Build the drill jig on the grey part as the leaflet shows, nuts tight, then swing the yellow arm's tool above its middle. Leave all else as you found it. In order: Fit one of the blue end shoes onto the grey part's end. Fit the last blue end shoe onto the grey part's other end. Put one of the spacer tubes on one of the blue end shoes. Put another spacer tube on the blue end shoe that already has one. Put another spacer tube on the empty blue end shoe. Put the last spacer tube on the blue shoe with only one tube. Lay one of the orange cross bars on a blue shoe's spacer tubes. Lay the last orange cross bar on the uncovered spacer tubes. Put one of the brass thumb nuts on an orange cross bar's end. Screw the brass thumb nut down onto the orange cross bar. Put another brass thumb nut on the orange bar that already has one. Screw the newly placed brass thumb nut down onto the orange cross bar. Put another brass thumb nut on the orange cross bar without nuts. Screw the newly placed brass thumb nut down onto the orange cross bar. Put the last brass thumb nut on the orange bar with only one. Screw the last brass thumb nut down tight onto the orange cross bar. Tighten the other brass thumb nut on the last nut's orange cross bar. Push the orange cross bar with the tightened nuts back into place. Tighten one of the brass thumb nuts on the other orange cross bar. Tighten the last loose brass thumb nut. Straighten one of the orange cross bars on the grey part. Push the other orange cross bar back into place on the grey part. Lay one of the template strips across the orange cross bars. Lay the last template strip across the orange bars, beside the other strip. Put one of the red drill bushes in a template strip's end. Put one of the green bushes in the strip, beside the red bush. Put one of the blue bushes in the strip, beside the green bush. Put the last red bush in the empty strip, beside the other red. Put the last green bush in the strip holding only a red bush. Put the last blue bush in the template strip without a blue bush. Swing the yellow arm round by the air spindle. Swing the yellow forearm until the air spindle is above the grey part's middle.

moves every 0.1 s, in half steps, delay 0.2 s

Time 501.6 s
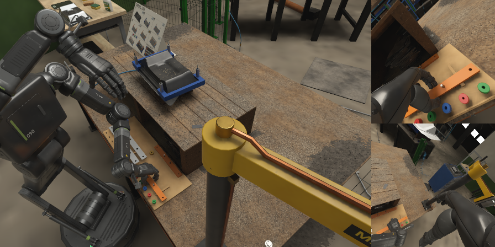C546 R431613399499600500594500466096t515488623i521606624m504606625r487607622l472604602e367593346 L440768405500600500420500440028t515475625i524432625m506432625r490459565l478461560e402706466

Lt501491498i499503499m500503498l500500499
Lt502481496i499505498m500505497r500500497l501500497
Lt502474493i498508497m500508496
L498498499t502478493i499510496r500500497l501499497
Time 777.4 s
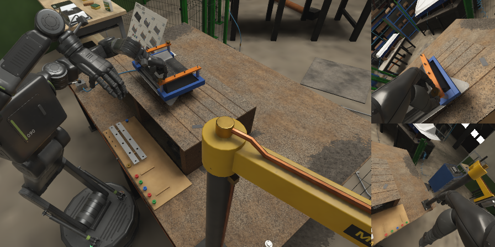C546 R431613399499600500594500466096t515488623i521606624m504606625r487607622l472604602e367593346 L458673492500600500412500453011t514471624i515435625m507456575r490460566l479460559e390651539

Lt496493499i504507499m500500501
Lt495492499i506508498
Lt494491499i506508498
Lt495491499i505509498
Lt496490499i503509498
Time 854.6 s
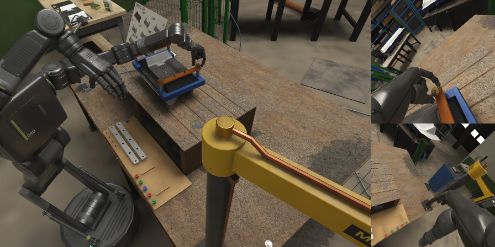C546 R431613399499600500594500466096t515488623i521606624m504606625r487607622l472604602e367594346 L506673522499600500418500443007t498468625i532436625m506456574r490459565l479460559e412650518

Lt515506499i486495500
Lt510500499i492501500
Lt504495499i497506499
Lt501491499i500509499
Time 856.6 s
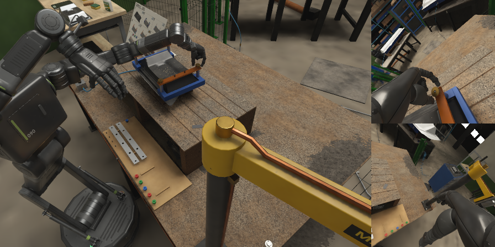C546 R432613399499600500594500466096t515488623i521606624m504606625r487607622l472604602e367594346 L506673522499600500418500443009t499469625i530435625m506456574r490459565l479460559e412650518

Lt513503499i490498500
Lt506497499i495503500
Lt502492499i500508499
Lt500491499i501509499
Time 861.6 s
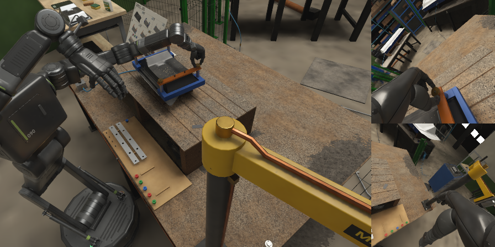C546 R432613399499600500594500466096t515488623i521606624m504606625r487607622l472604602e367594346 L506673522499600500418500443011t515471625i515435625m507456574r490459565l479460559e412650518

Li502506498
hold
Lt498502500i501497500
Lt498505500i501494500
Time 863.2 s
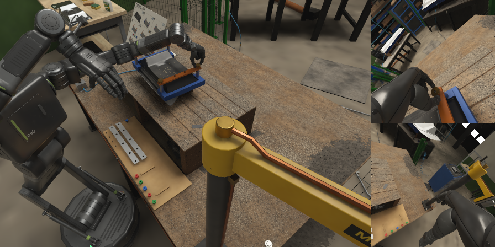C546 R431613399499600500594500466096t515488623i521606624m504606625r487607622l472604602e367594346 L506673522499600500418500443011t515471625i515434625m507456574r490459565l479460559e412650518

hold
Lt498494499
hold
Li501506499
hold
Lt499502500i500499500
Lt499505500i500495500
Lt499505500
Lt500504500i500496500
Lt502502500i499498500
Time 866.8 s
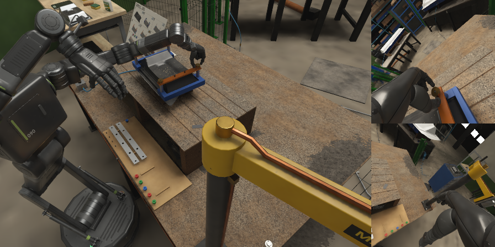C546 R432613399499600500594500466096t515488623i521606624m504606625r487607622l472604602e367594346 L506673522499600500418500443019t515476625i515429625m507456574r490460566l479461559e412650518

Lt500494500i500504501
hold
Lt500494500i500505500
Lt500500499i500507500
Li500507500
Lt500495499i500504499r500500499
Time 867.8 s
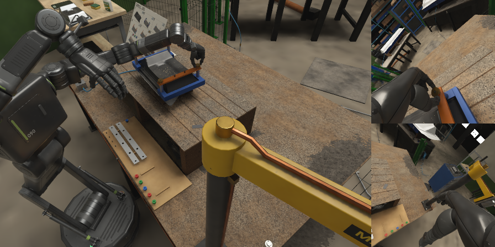C546 R432613399499600500594500466096t515488623i521606624m504606625r487607622l472604602e367594346 L506673522499600500418500443011t515471625i515435626m507456573r490460564l479461558e412650518

Lm500500497
hold
Lm500500498r499499499l500500499
hold
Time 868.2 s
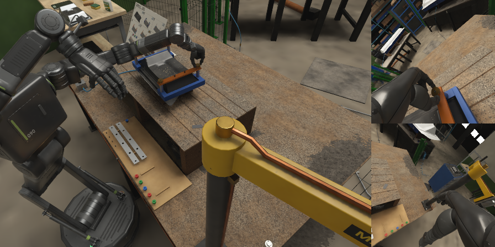C546 R431613399499600500594500466096t515488623i521606624m504606625r487607622l472604602e367594346 L506673522499600500418500443011t515470625i515434626m507456568r490460561l478460555e412650518

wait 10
L496496499
L494496498
hold
hold
hold
Lt500500499i500500499m500500502r500500501l500500501
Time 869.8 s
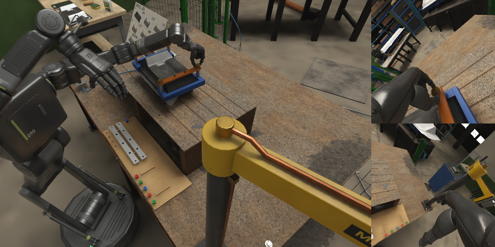C546 R432613399499600500594500466096t515488623i521606624m504606625r487607622l472604602e367594346 L506673522499600500418500443010t515470624i515434626m507456567r490459560l478460555e412650519

Lt500505500i500495500m500500503r500500502l500500502
Lm500500503r500500503l500500503
Lt501503500i499497500m500500502r500500503
Lm500500502
Lt502500500i499500500m500500502r500500502l501500501
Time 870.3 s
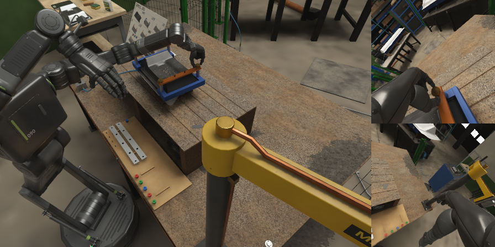C546 R431613399499600500594500466096t515488623i521606624m504606625r487607622l472604602e367593346 L506673522499600500418500443017t515474624i515429626m507456571r490459564l478460558e412650519

Lt501499500i500502500
Lt501496500i501505500m500499502r500500502l501500501
Lt500492499i501509499
Lt500491499i501509499l500500501
Lt498493499
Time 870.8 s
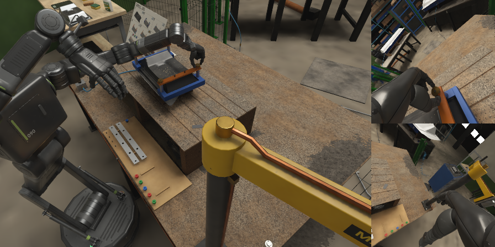C546 R432613399499600500594500466096t515488623i521606624m504606625r487607622l472604602e367594346 L506673522499600500418500443012t517471624i515433626m507456573r490459566l479460559e412650519

Lt497494499i502507499
Lt496494499i503507499
Lt495493499i505508499r500500501l500500501
Lt494492499i506509498m500500501
Lt494491499i506510498
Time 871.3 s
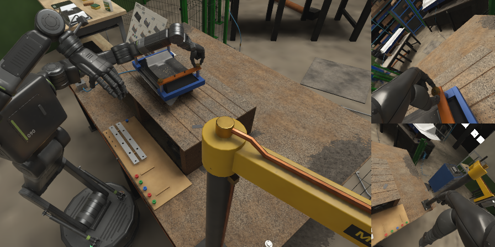C546 R432613399499600500594500466096t515488623i521606624m504606625r487607622l472604602e367594346 L506673522499600500418500443010t514469625i517433626m507455574r490459567l478460559e412650519

Lt495490499i505510498
Lt496490499i502510498
Lt498491499i500510498
Lt496499500i503502500
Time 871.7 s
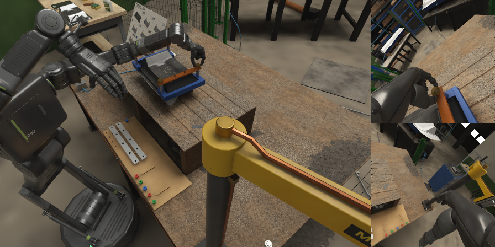C546 R432613399499600500594500466096t515488623i521606624m504606625r487607622l472604602e367594346 L506673522499600500418500443005t505466625i526437626m507455575r490459567l478460560e412650519

Lt495502500i505500500
Lt496503500i503498500
Lt502506500i497495500
Lt510508500i490492500
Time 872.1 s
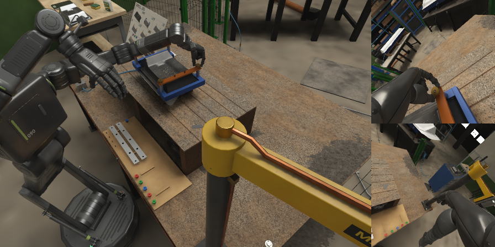C546 R432613399499600500594500466096t515488623i521606624m504606625r487607622l472604602e367594346 L506673522499600500418500443004t499465625i531438626m507455575r490459567l478460560e412650519

Lt516508500i485493500
Lt514504499i488497499
Lt508499499i493502499
Lt503494499i498506499
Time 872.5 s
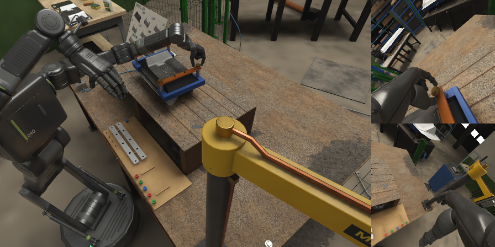C546 R432613399499600500594500466096t515488623i521606624m504606625r487607622l472604602e367593346 L506673522499600500418500443016t511473625i519430626m507455575r490459567l478460560e412650519

Lt501491499i501509499
Lt499493499i501508499
Lt498494499
Lt497494499i503507499
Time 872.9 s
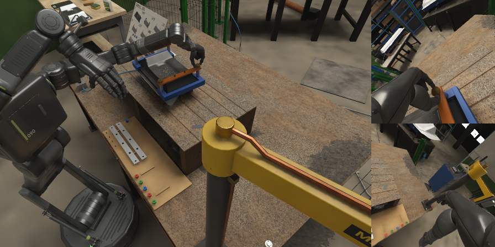C546 R432613399499600500594500466096t515488623i521606624m504606625r487607622l472604602e367594346 L506673522499600500418500443011t516470624i515433626m507455575r490459567l478460560e412650519

Lt495493499i504507499
Lt494492498i506508498
Lt494491498i506509498
Lt494490499i505510498
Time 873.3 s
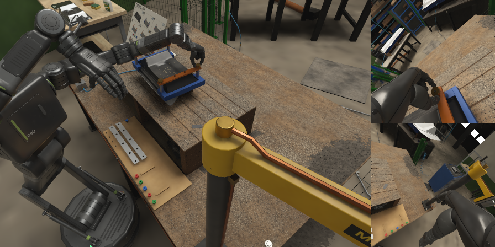C546 R431613399499600500594500466096t515488623i521606624m504606625r487607622l472604602e367594346 L506673522499600500418500443010t511469625i519434626m507455575r490459567l478460560e412650519

Lt496490499i504511498
Lt498490499
Lt496498500i502503500
Lt495501500i503500500
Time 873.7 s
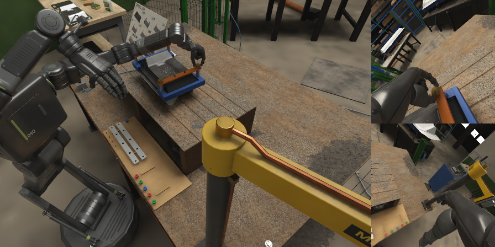C546 R432613399499600500594500466096t515488623i521606624m504606625r487607622l472604602e367594346 L506673522499600500418500443003t503464625i528438626m507455575r490459567l478460560e412650519

Lt496503500i504499500
Lt500505500i500497500
Lt507507500i493493500
Lt514508500i487492500
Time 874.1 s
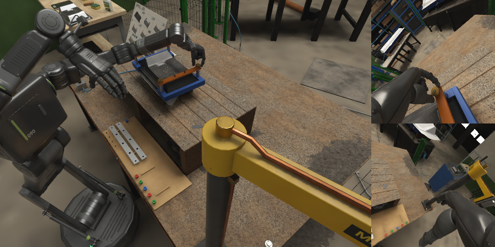C546 R431613399499600500594500466096t515488623i521606624m504606625r487607622l472604602e367593346 L506673522499600500418500443006t498466625i531437626m507455575r490459567l478460560e412650519

Lt516506500i486495500
Lt511502499i491500499
Lt505496499i497505499
Lt501492499i500509499
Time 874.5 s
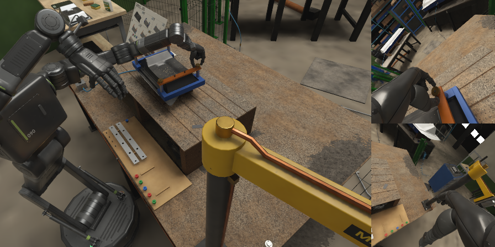C546 R432613399499600500594500466096t515488623i521606624m504606625r487607622l472604602e367594346 L506673522499600500418500443016t516474625i515430626m507455575r490459567l478460560e412650519

Lt500491499i501508499
Lt498494499i501507499
Lt497494499i502507499
Lt495494499i503507499
Lt494493498i505508498
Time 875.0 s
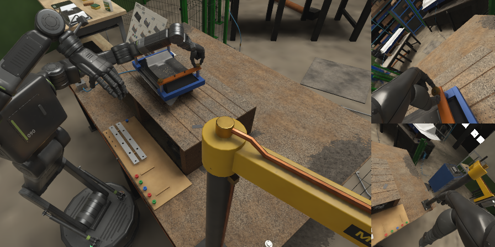C546 R432613399499600500594500466096t515488623i521606624m504606625r487607622l472604602e367594346 L506673522499600500418500443011t516470625i515433626m507455575r490459567l478460560e412650519

Lt494492498i506509498
Lt494491499i505510498
Lt495490499i504510498
Lt497490499i503510498
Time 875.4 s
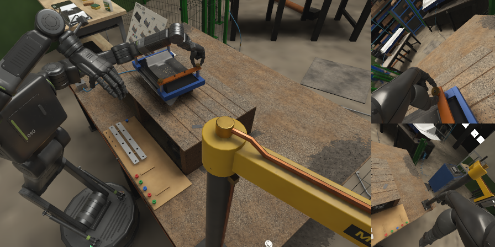C546 R432613399499600500594500466096t515488623i521606624m504606625r487607622l472604602e367594346 L506673522499600500418500443009t509468624i522435626m507455575r490459567l478460560e412650519

Lt499491499i501510498
Lt496500500i503502500
Lt495502500i504499500
Lt497504500i502497500
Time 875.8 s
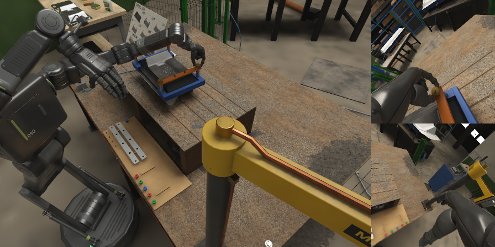C546 R432613399499600500594500466096t515488623i521606624m504606625r487607622l472604602e367593346 L506673522499600500418500443002t502464624i529439626m507455575r490459567l478460560e412650519

Lt503507500i496494500
Lt512508500i489492500
Lt516507500i485494500
Lt513503500i489498500
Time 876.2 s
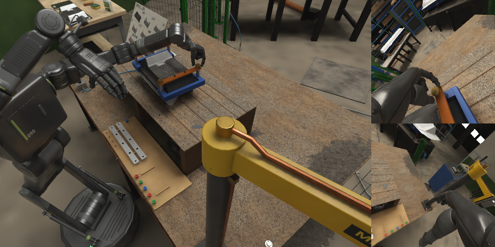C546 R431613399499600500594500466096t515488623i521606624m504606625r487607622l472604602e367593346 L506673522499600500418500443010t501469625i528434626m507455575r490459567l478460560e412650519

Lt507498499i495503499
Lt502493499i499507499
Lt500491499i500509499
Lt498493499
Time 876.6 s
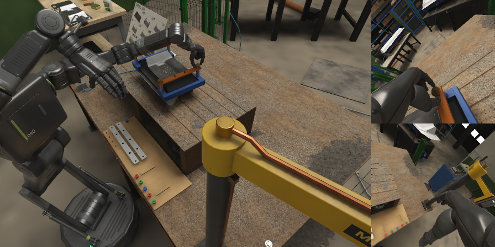C546 R432613399499600500594500466096t515488623i521606624m504606625r487607622l472604602e367594346 L506673522499600500418500443014t516472624i515432626m507455575r490459567l478460560e412650519

Lt498494499i501507499
Lt497494498i503507498
Lt496493498i505508498
Lt494492499i506508498
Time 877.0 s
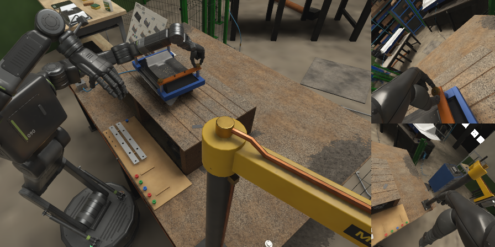C546 R432613399499600500594500466096t515488623i521606624m504606625r487607622l472604602e367594346 L506673522499600500418500443011t515470625i515433626m507455575r490459567l478460560e412650519

Lt493491499i506509498
Lt494490499i505510498
Lt496490499i503511498
Lt498491499i501510498
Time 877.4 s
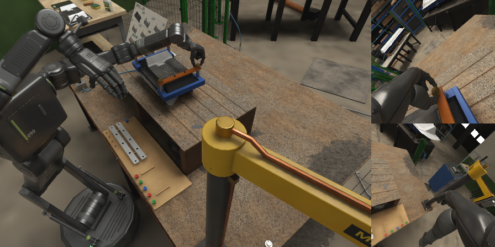C546 R432613399499600500594500466096t515488623i521606624m504606625r487607622l472604602e367593346 L506673522499600500418500443007t507467625i524435626m507455575r490459567l478460560e412650519

Lt496498500i503503500
Lt495502500i504500500
Lt496503500i504499500
Lt501506500i499495500
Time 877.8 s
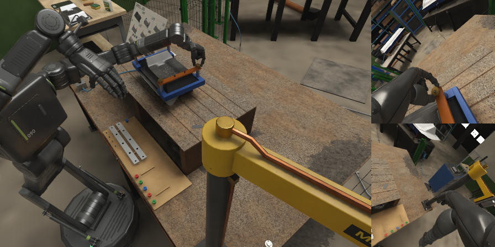C546 R432613399499600500594500466096t515488623i521606624m504606625r487607622l472604602e367593346 L506673522499600500418500443002t500464625i529438626m507455575r490459567l478460560e412650519

Lt509508500i492492500
Lt515508500i485493500
Lt515505500i486496500
Lt509500499i492501499
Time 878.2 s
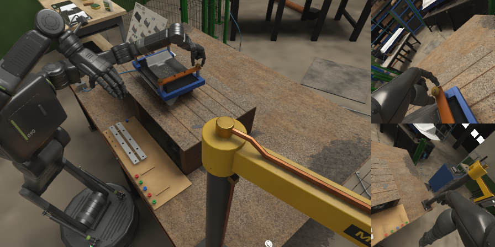C546 R431613399499600500594500466096t515488623i521606624m504606625r487607622l472604602e367593346 L506673522499600500418500443012t505471625i526432626m507455575r490459567l478460560e412650519

Lt504495499i498506499
Lt501491499i500509499
Lt499492499i501508499
L496498499t498494499
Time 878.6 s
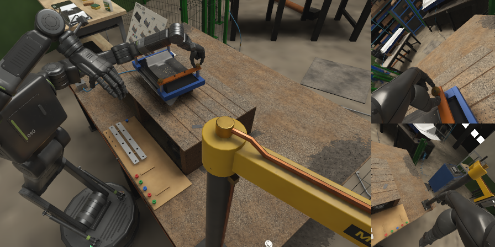C546 R432613399499600500594500466096t515488623i521606624m504606625r487607622l472604602e367594346 L506673522499600500418500443012t516471624i515433626m507455575r490459567l478460560e412650519

Lt497494499i502507499
Lt496493499i504507499
Lt494493498i505508498
Lt494492498i506509498
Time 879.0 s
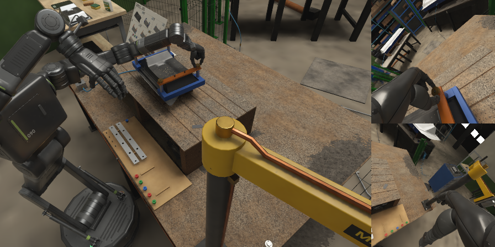C546 R431613399499600500594500466096t515488623i521606624m504606625r487607622l472604602e367594346 L506673522499600500418500443010t514469625i516433626m507455575r490459567l478460560e412650519

Lt494491499i505510498
Lt495490499i504510498
Lt497490499i503510498
Lt496497500i503504500
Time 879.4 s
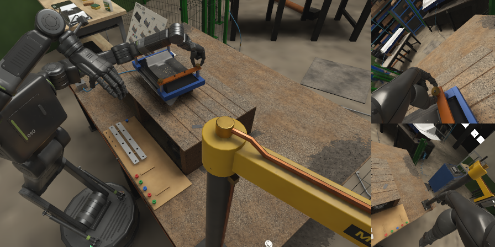C546 R432613399499600500594500466096t515488623i521606624m504606625r487607622l472604602e367594346 L506673522499600500418500443005t505466625i525436626m507455575r490459567l478460560e412650519

Lt496500500i504501500
Lt495502500i504499500
Lt498504500i501497500
Lt505507500i494494500
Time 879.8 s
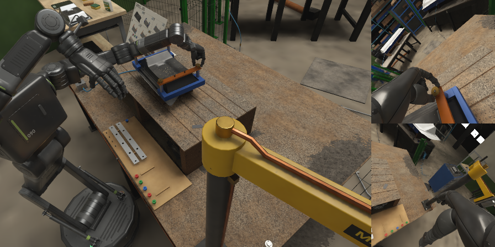C546 R432613399499600500594500466096t515488623i521606624m504606625r487607622l472604602e367594346 L506673522499600500418500443003t499465625i531438626m507455575r490459567l478460560e412651519

Lt513508500i487492500
Lt516507500i485494500
Lt512503499i490499499
Lt506497499i496504499
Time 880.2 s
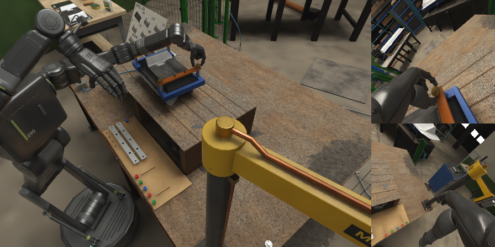C546 R432613399499600500594500466096t515488623i521606624m504606625r487607622l472604602e367593346 L506673522499600500418500443015t511473625i519430626m507455575r490459567l478460560e412651519

Lt502493499i500508499
Lt501491499i501509499
Lt499493499
Lt497494499
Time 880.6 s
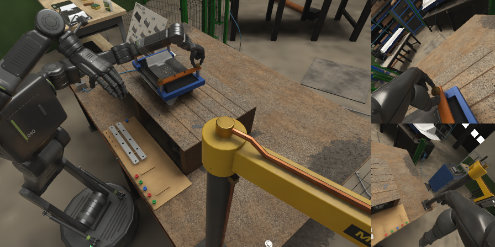C546 R432613399499600500594500466096t515488623i521606624m504606625r487607622l472604602e367594346 L506673522499600500418500443010t516470624i515434626m507455575r490459567l478460560e412651519

Lt496494499i503507499
Lt495493499i505508499
Lt494492498i506508498
Lt494491498i506509498
Lt495490499i505510498
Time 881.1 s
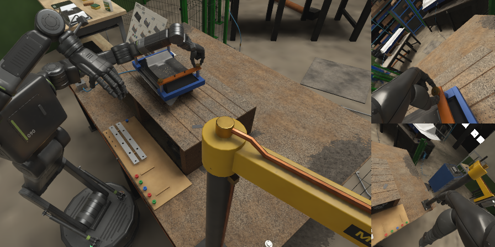C546 R432613399499600500594500466096t515488623i521606624m504606625r487607622l472604602e367594346 L506673522499600500418500443010t512469625i519434626m507455575r490459567l478460560e412650519

Lt496490499i503511498
Lt498490499i501510498
Lt496499500i503502500
Lt495502500i504499500
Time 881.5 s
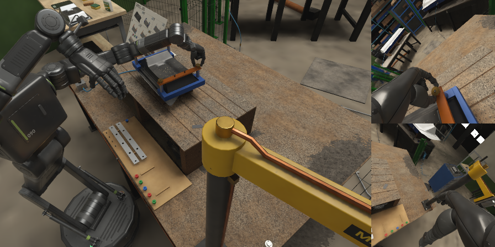C546 R432613399499600500594500466096t515488623i521606624m504606625r487607622l472604602e367594346 L506673522499600500418500443003t503464625i528438626m507455575r490459567l478460560e412651519

Lt496504500
Lt502506500i497495500
Lt510508500i490492500
Lt516508500i485493500
